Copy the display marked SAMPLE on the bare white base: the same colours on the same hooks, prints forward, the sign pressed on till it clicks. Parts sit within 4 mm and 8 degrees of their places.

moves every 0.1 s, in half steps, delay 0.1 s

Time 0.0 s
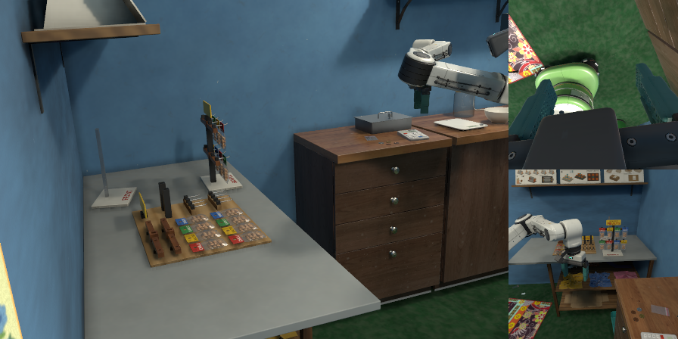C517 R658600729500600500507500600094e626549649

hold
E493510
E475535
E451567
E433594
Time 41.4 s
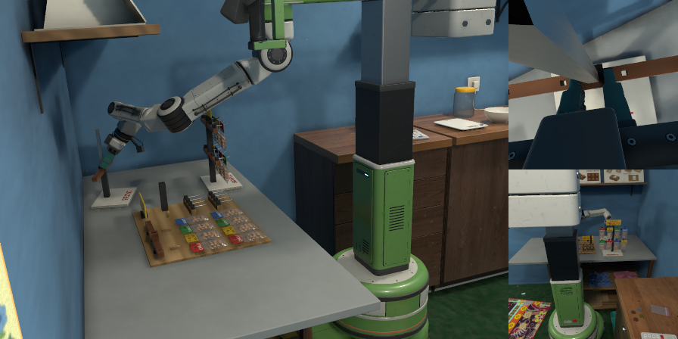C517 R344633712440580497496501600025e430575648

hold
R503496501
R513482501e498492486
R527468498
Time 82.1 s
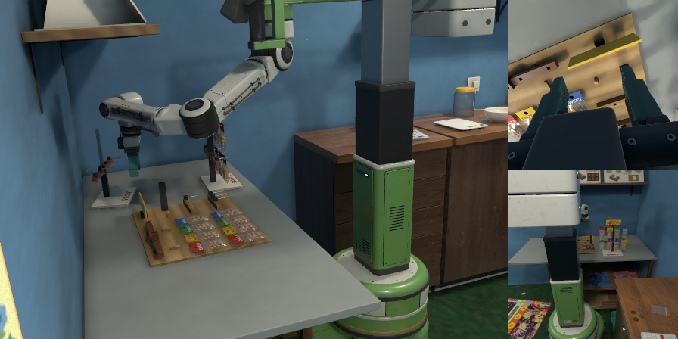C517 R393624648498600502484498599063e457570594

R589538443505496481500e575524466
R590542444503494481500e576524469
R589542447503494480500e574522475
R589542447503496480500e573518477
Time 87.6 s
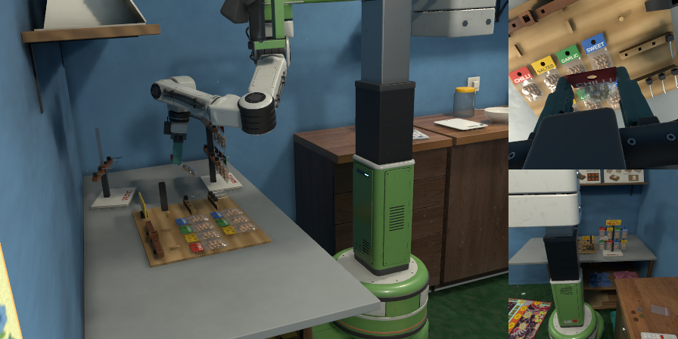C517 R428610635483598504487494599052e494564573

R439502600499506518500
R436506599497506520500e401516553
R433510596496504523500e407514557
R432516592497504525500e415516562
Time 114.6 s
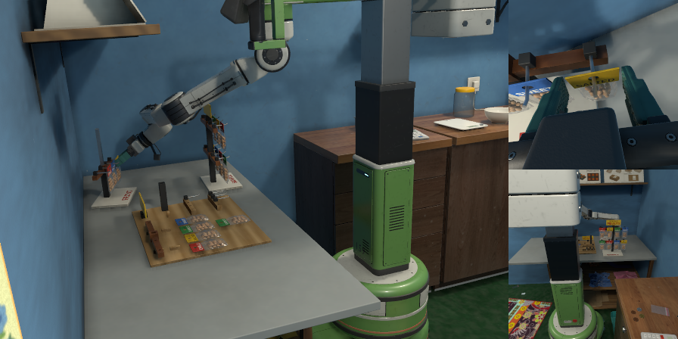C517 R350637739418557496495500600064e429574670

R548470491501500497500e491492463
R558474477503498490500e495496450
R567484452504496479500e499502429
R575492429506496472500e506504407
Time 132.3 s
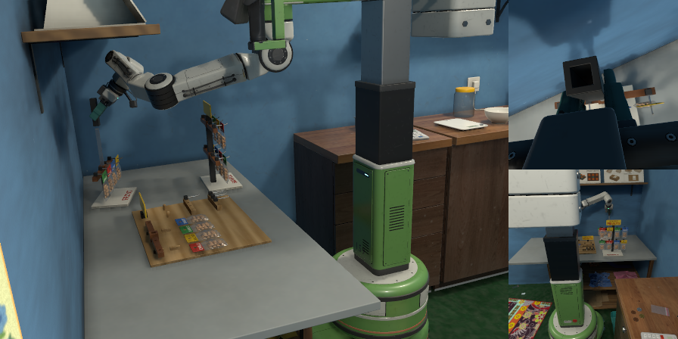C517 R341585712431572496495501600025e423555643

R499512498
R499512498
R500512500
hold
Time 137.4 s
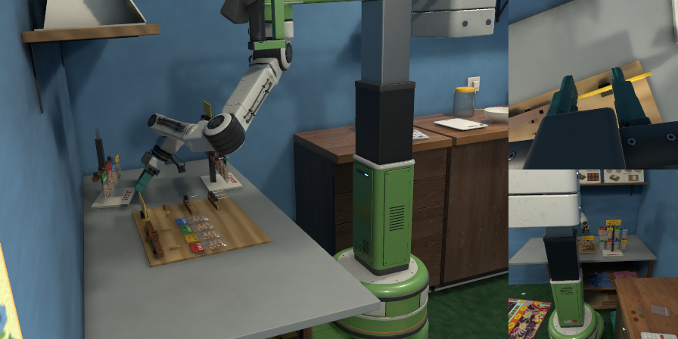C517 R391639649439578489483500599042e473580589

R550522404500492494500e576476454
R553518406500492496500e578472458
R555516407501492497500e582472463
R558514410499490498500e584472468
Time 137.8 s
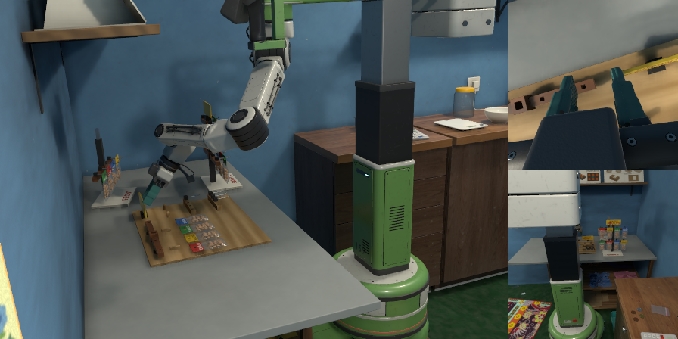C517 R402643629442580487478500598042e490575579

R561512411499488498500e585474475
R560510413500488500500e582470478
R557510417500488500500
R540514432500490500500
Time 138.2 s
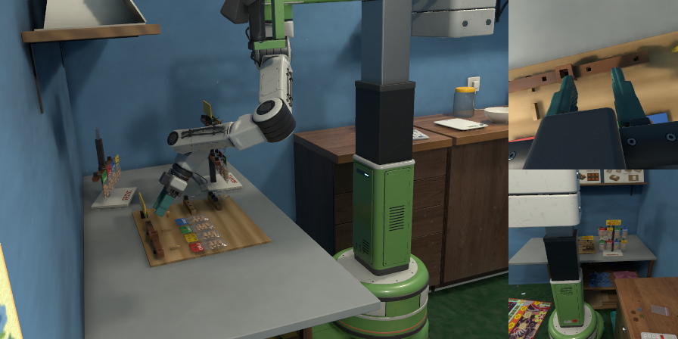C517 R415646610444580482470501595042e508569573

R513524458
R496524480
hold
hold
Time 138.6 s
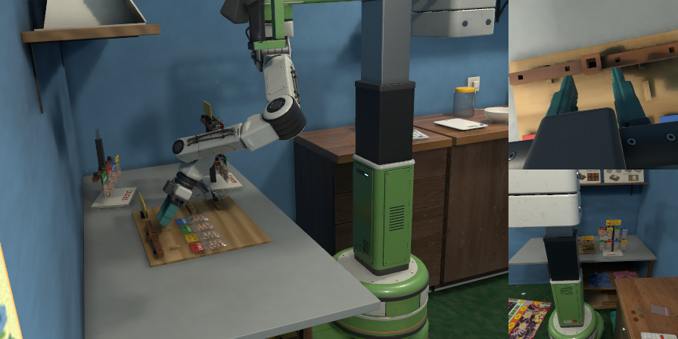C517 R418650602444581480467501594042e515568573

hold
R495510498500498500496
R489522494
R484530493499500498500
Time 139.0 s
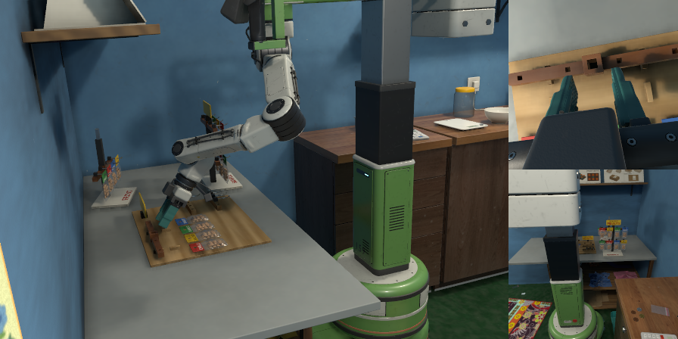C517 R417652601444581480466501594042e514569573

R484530493
R485524495
R487518494
R492510497
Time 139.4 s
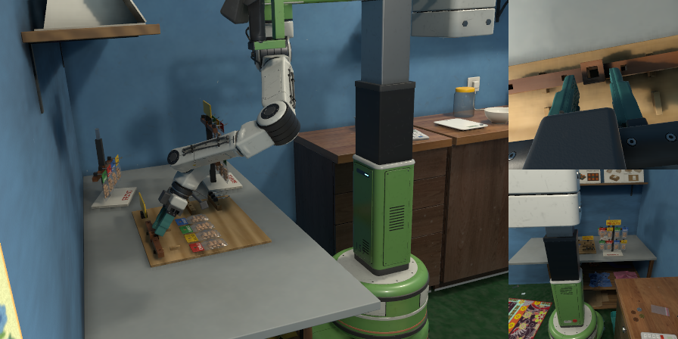C517 R414658600445581479466501594038e511572575

hold
hold
R501498502500500500480
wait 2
R500500500
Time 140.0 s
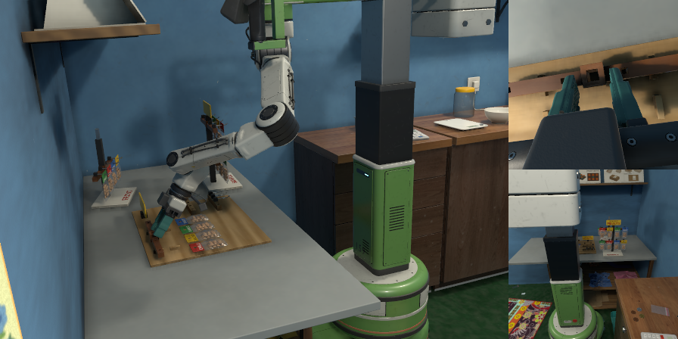C517 R413659600445581479466501594038e510573575

hold
hold
R500496500
R500478500500500500491
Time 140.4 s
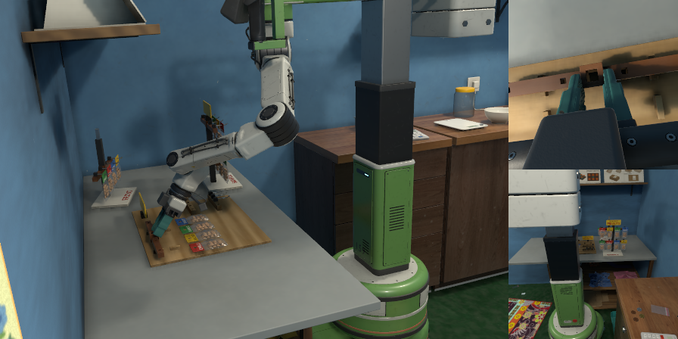C517 R413659600445581479466501594025e510573575

R501458497501496502500e504478490
R504442494501486508500e521488494
R505432496499478513500
R505418513499474518500
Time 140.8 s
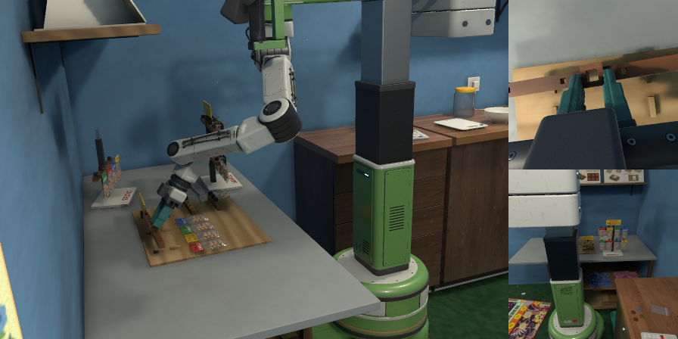C517 R414649599444579476460499592025e512570574

R502408536499478518500
R496414560499488513500e490522513
R490424577499496509500e463518510
R485434590499504507500e446520511
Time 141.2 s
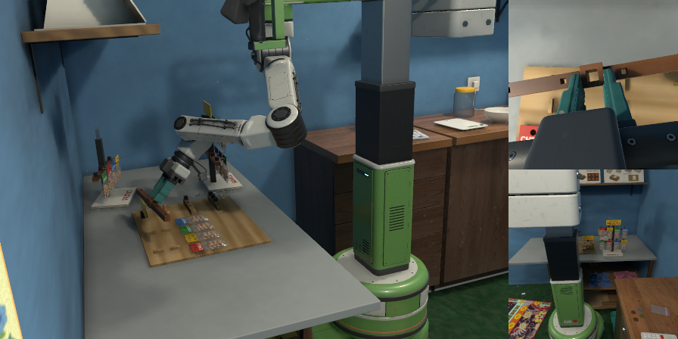C517 R414631608439573468450495586025e516575576

R482438594500508504500e434520512
R480442594499510503500e421520517
R476444596498510501500e408520524
R472446596498512501500e401518531
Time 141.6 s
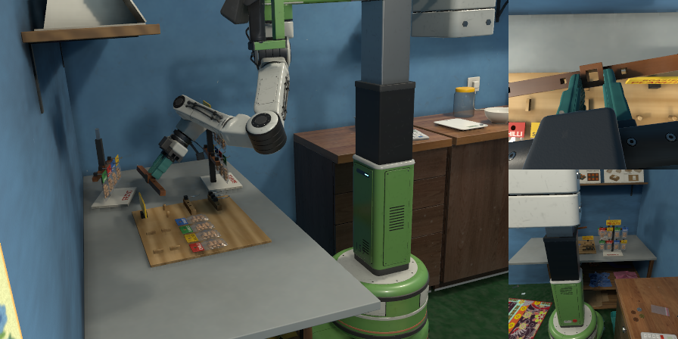C517 R410618628435571471455494589025e502579579

R467448595500512500500e396512537
R462450593500512500500e393508545
R457452593500512500500e390500553
R453454592500512500500e391494557
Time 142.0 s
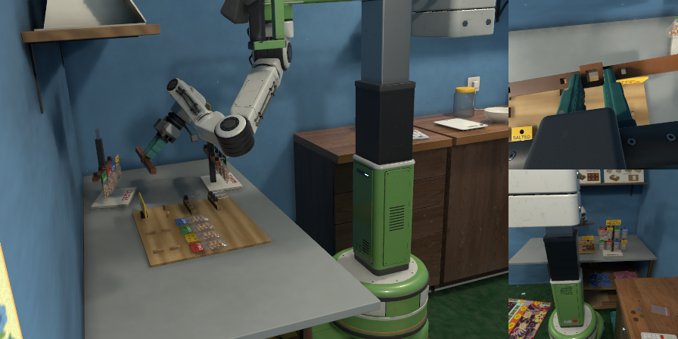C517 R402607648433571477462495592025e480581587

R449456592499512498500e394486562
R443460588499512498500e401480564
R440462587499512498500e410474564
R437464584499512496500e417470566
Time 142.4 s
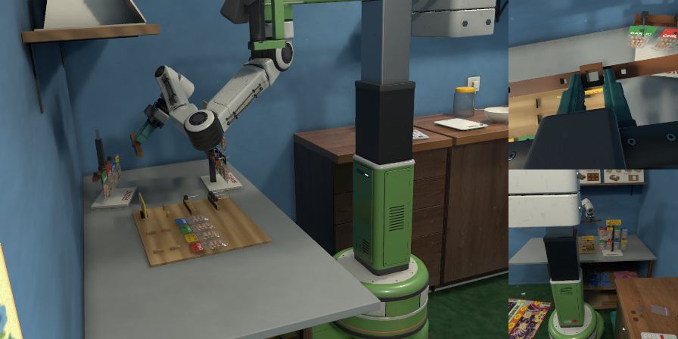C517 R391598668433572482470496595025e457579600

R432466583499514496500e424468569
R429470580499514496500e432466566
R426474577500512494500e438464566
R422476574500512494500e445462567
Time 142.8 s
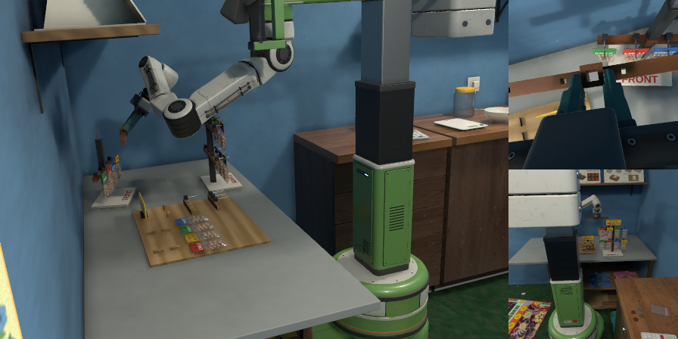C517 R376591685434574487479498598025e440572614

R420478573500514494500e452462567
R416480570500514494500e455458570
R415482567500512494500
R420484563500512494500
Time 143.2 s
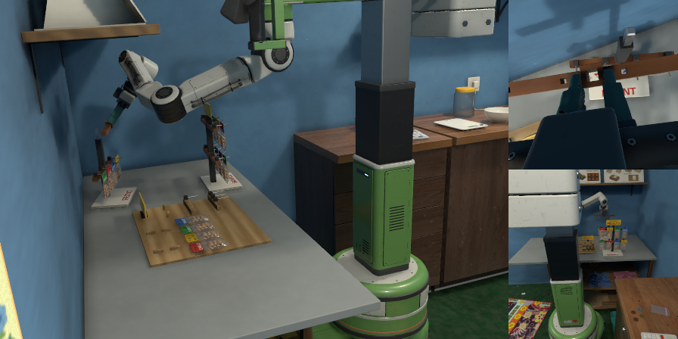C517 R359587701438578493488500599025e429563630

R428488557498512494500
R447500539499508498500
R470514521500504500500
R487514505
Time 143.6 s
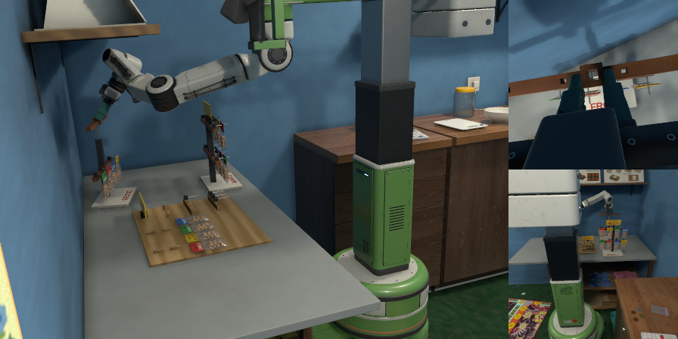C517 R345586712441581496495501600025e423557644

R496504500
hold
hold
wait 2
R501506497
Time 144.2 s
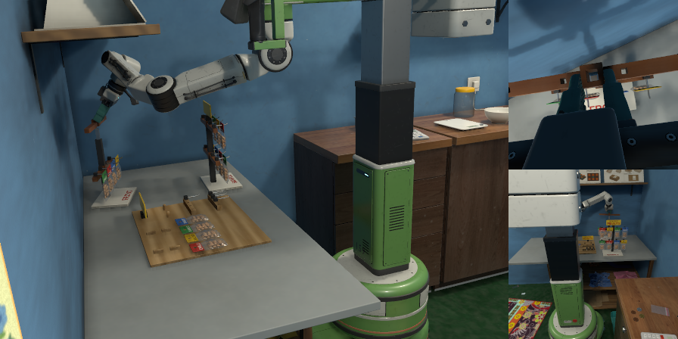C517 R344587712441581496495501600025e423557646

R501514497499500503500
R501520497
R502518499501500502500
R500512500
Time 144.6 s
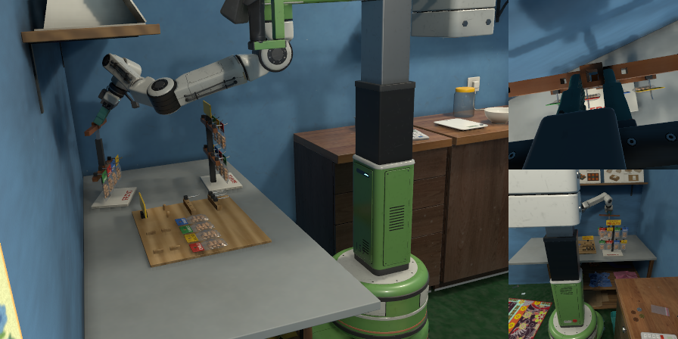C517 R345590712440580496495501600025e424559645

hold
hold
hold
R499512498
R499528498e503510497
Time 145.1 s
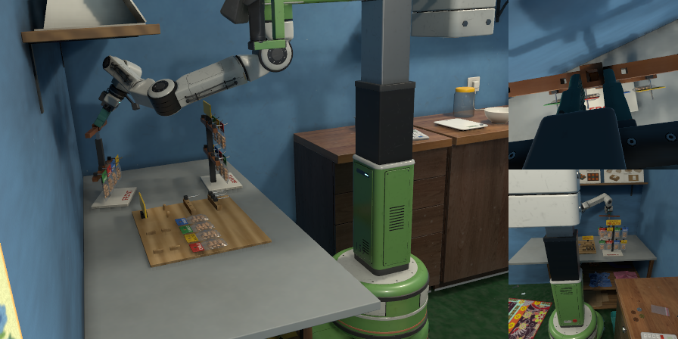C517 R345592712440580496495501600025e424560645

R499534498
R500528500
R500524500
R498522501
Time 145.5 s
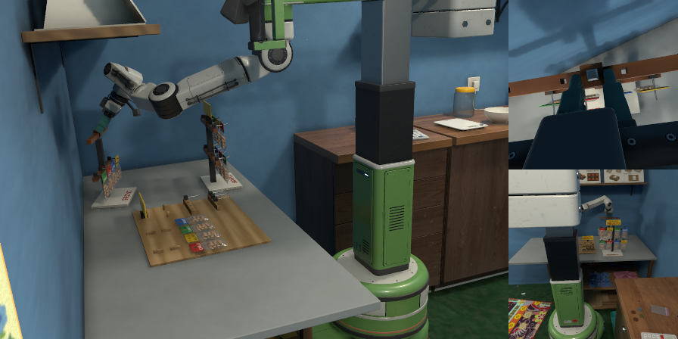C517 R345598712440580496495501600025e425563644

hold
hold
R499502498
hold
R499502498500500500513
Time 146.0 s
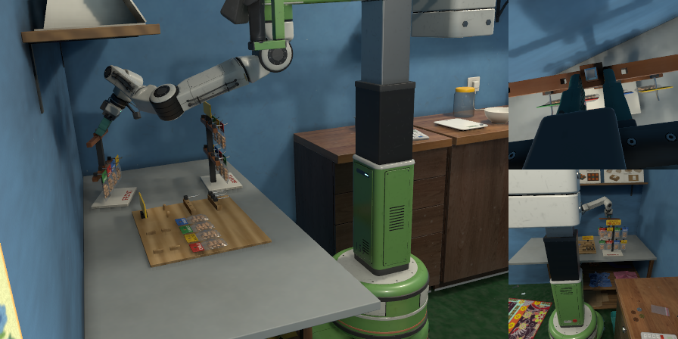C517 R345600712440580496495501600025e425564645

hold
hold
hold
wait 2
R503496501
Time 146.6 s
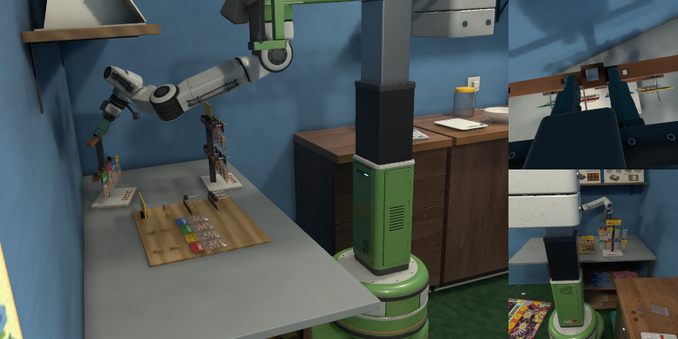C517 R344601711440580496495501600038e425564644

R512484502
R520472503
R525466503
R522470502
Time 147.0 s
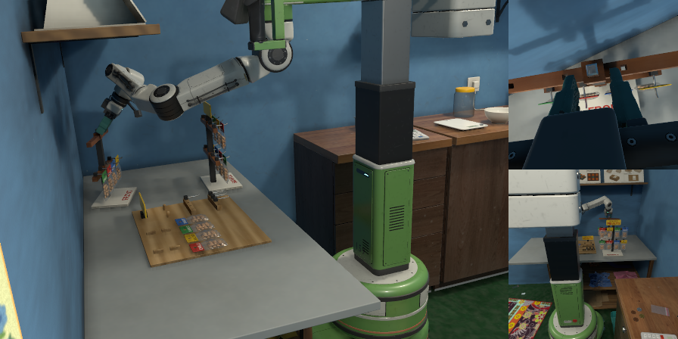C517 R347598712440580496495501600038e425564644

R513482499
hold
hold
hold
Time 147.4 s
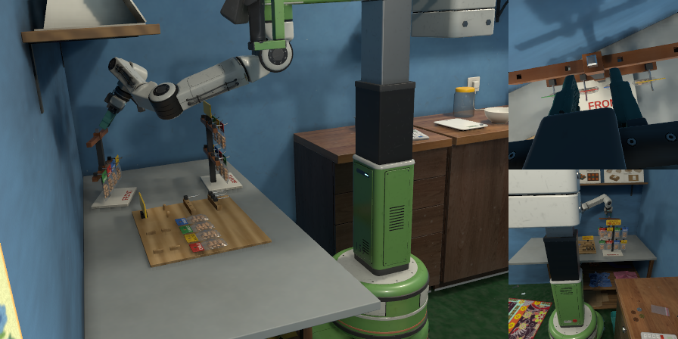C517 R349594712440580496495501600038e425563643

R501500502e496482495
Re489460489
R500498500e486446486
Re487444488
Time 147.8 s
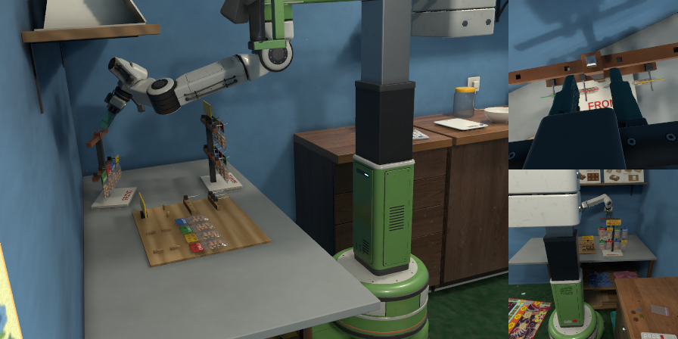C517 R349594712440580496495501600038e424559642

Re488442492
Re490442496
Re492450497
hold
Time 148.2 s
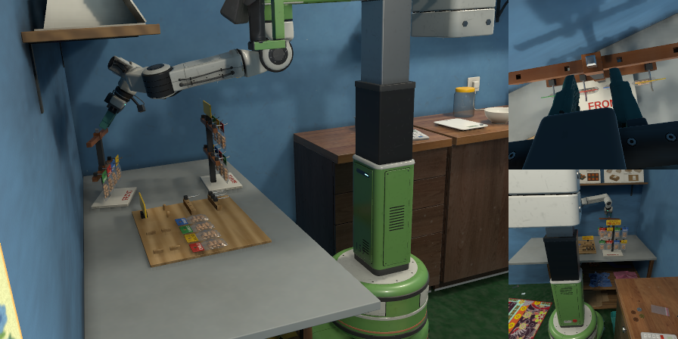C517 R349594712440580496495501600038e422546640

hold
hold
R522504491500500496500
R548510481501498491500
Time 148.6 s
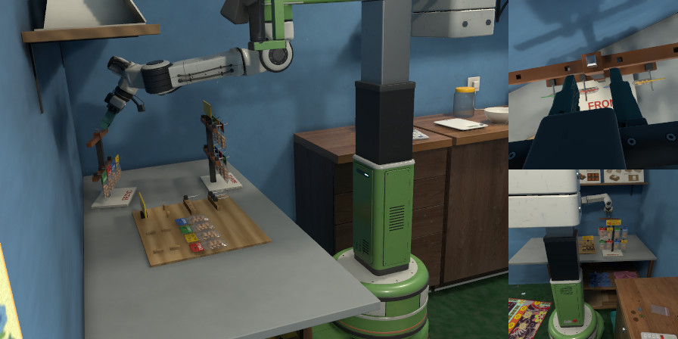C517 R350594712440580496495501600038e421543639

R574516470503496486500
R592522465503496481500e518514448
R603528461502494478500e520520449
R606532459502492478500e523524450
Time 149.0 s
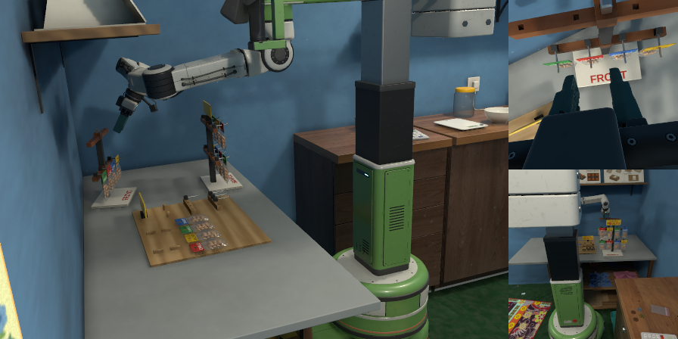C517 R366598705449586496492500600038e424546631

R606540459503492480500e526530451
R605544460503492480500e528534452
R601550462503490480500e530540458
R597556463501488480500e531542464
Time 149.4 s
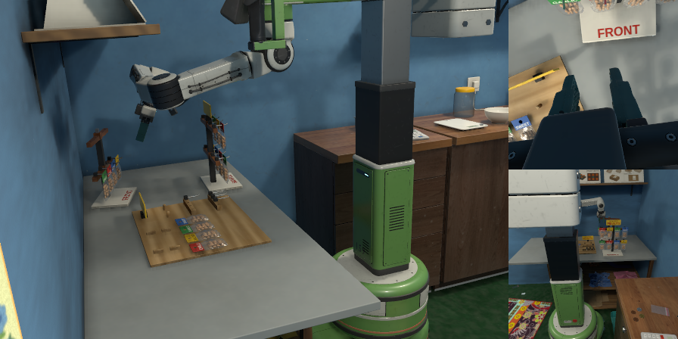C517 R389606697462593496486499599038e429552620

R596562466500488483500e532544468
R596564470500490485500
R594564477501490487500
R595564483501490487500
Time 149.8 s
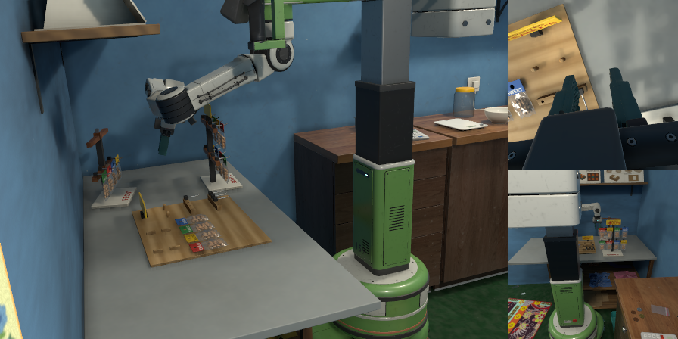C517 R409620690474596494478500598038e437562612

R598564491502490488500e535550486
R595564496503492490500e535548490
R596564502503492490500e533550497
R595564507501492491500e532552504
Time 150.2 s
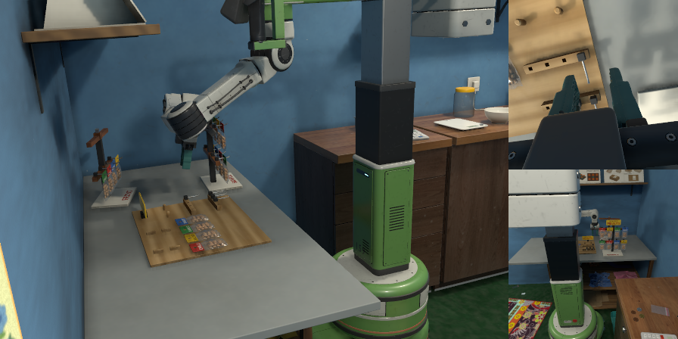C517 R429634688481598494472500596038e445573609

R590562509501494493500e533550506
R577560510502494495500e533546506
R549554504e525532503
R520544501
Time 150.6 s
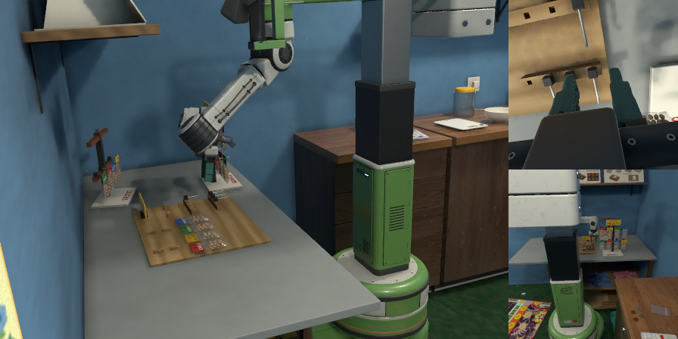C517 R447647690486599495467501595038e452583610

R504524500
hold
R502500499
hold
R500500500500500500486
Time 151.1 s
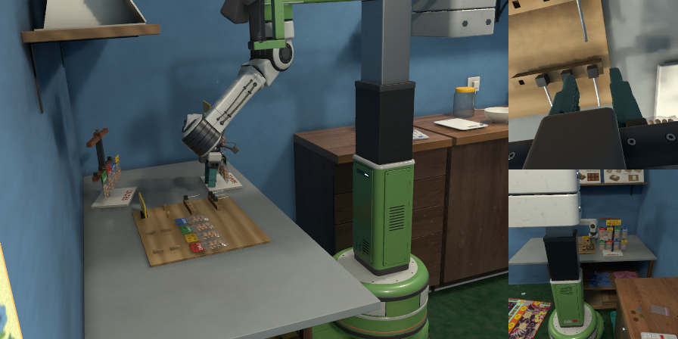C517 R448652689486599494467501594038e454586610

hold
hold
hold
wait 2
R500502500
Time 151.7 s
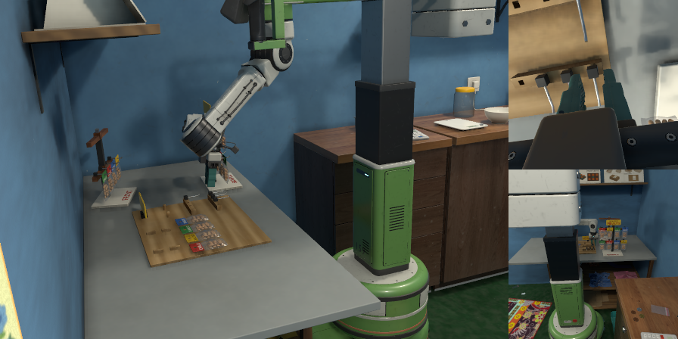C517 R448652690486599495467501594024e454586610

R499518496501498497500
R496534495
R494540496
R497534497
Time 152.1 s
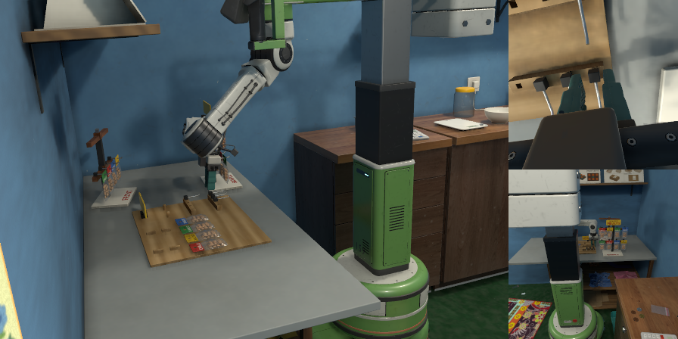C517 R448655689487599495466501594024e455587610

R497520499
hold
R500500500
hold
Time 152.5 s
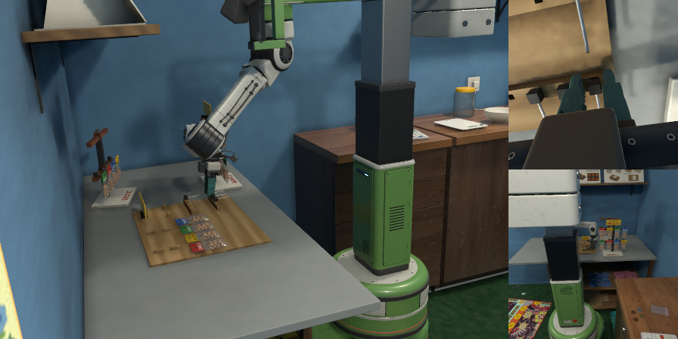C517 R447660689487599495466501594024e456588610

R500500500500500500484
hold
hold
hold
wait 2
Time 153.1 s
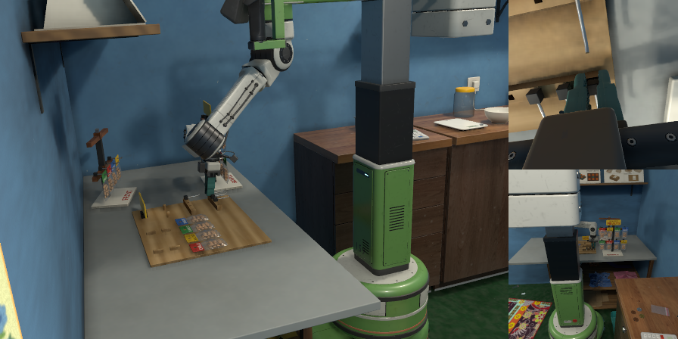C517 R447660689487599495466501594013e456588610

R500496500
R500478500
R493458499500502500500e483480496
R464448495500512504500
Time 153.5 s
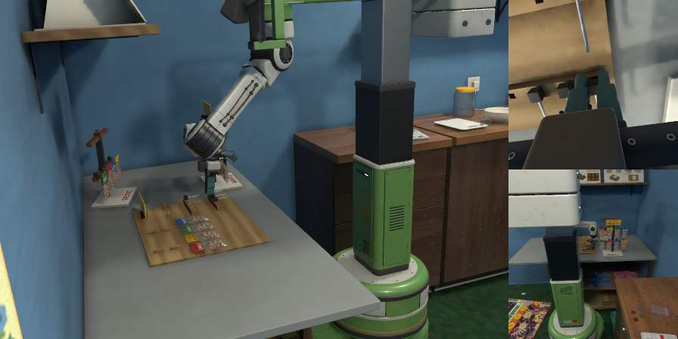C517 R447659689487599495466501594013e456588609

R432446493499524509500
R414444489498530512500
R405442489499530513500e462430485
R402440492499530513500e462426487
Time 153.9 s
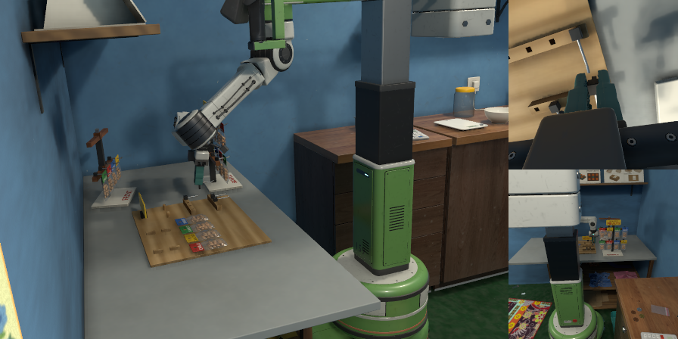C517 R435647687482598496481500598013e449578607

R403438496497528510500
R406436497499526507500
R407434499500524504500
R410434502499520503500e474444504
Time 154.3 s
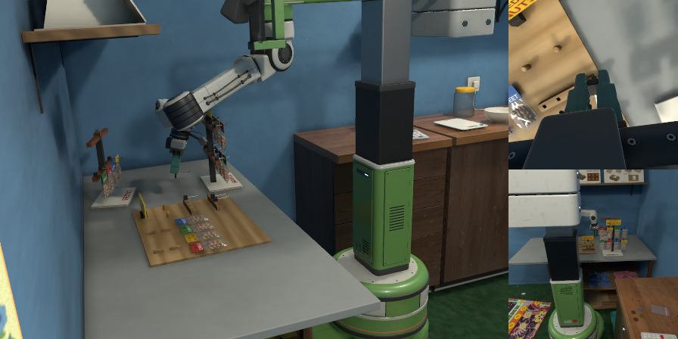C517 R414634686474597500501501600013e442564605

R412432505500516500500e472446511
R412430507499514498500e471448518
R413430509499512496500e470456527
R415432513499508496500e469458534
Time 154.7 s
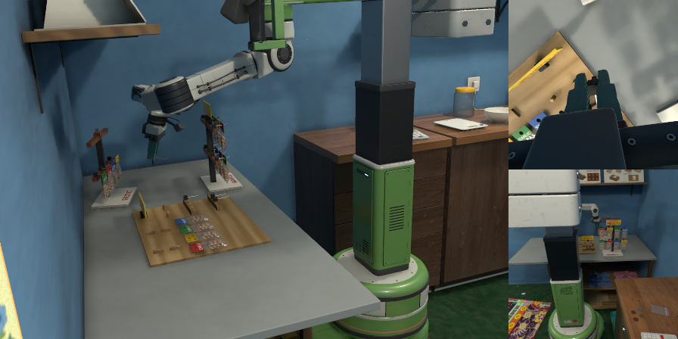C517 R395619687475597503514501599013e436552607

R414434515500504494500e466458544
R411438521500500494500
R410442523498496494500
R409446526499490496500
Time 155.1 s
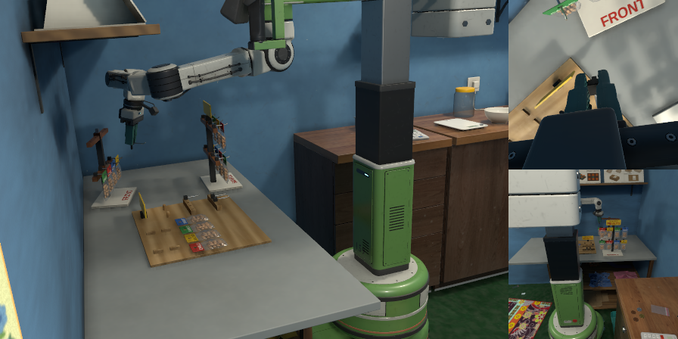C517 R376605690480598503518501598013e429543617

R409448530500486496500
R406452534500482496500
R406460536499480496500
R418472533499480498500
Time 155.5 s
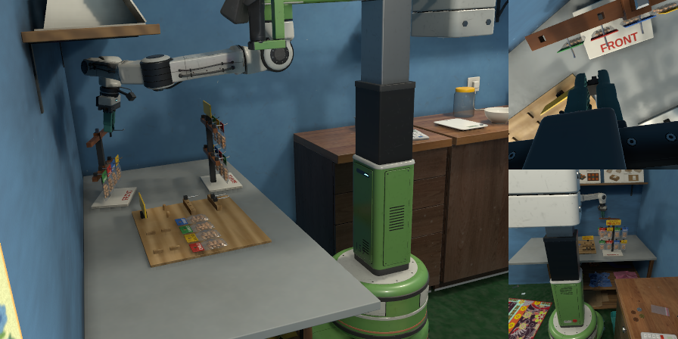C517 R356594696484599501509500600013e422538635

R434484529500480500500
R459508516
R483524507498494501500
R495522498
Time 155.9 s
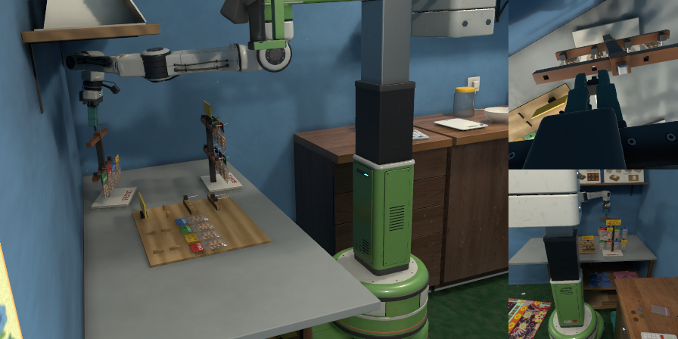C517 R343591703486599499497500600013e418534656

R499508498
hold
hold
R500506500
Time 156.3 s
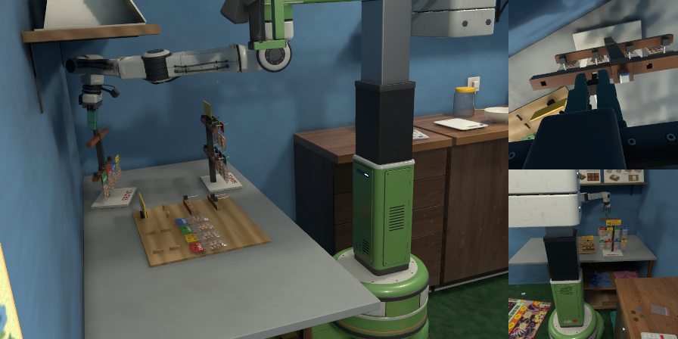C517 R342594702486599498496501600013e419536657

R500512500
R500514500
R502512499
R502512499501500502500
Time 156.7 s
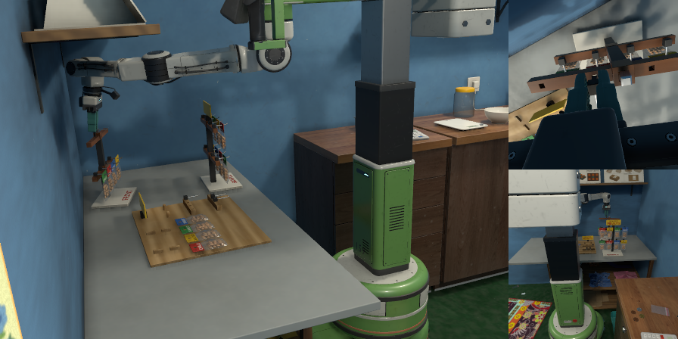C517 R342596702486599498495501600013e419537657

R500514500e501500493
R500518500500500504500
R500516500
R502512499501500502500
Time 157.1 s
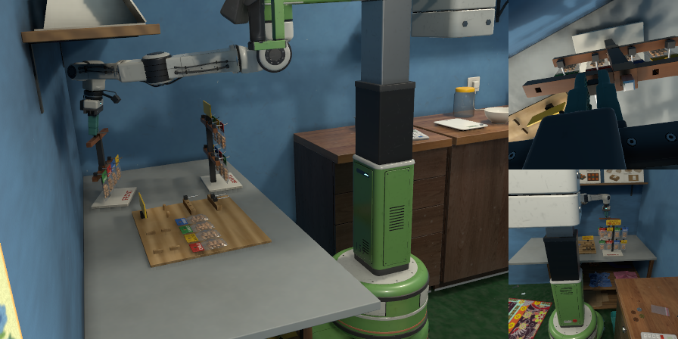C517 R342599702484599498495501600013e419538656

hold
hold
R501500502500500500511
hold
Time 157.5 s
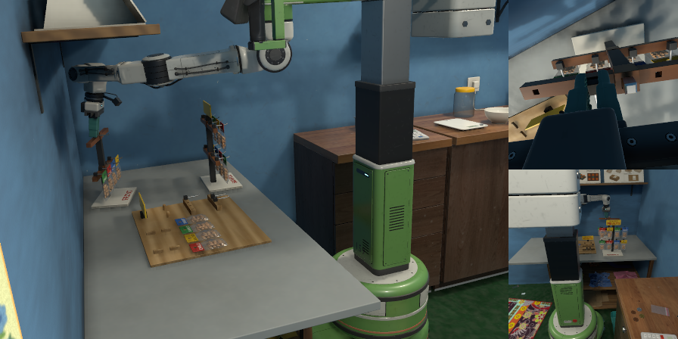C517 R342601702483599499495500600013e419539655

hold
hold
hold
R502498499
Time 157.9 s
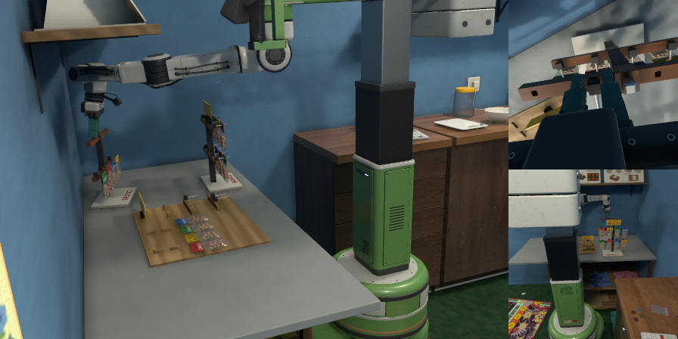C517 R342601702483599499495500600024e419539655

R502494499
R504478499
R511460500
R534450499499496503500
